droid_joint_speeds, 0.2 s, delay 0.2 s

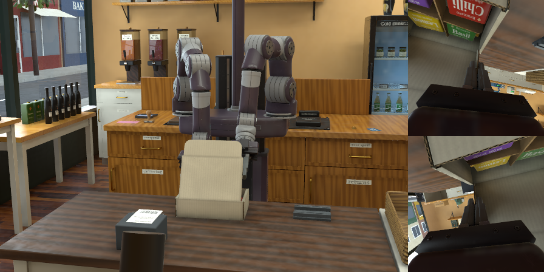R joints -27 12 86 80 31 -65 1, 466 -96 121, 92 -5 -40, 6 100 2, 6. L joints -23 4 71 95 31 -39 -3, 456 98 137, 74 4 -68, -10 99 -5, 7. Torso joints 780. Base. Camera 2122 350 593, -96 -22 -19, -22 98 -1

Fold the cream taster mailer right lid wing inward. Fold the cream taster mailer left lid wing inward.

[-0.06, 0.75, -0.42, 0.11, -0.01, -0.70, 0.23, 1.00, -0.11, 0.13, 0.29, -0.14, -0.05, -0.58, 0.20, 1.00, -0.002, 0.000, 0.000, 0.00]
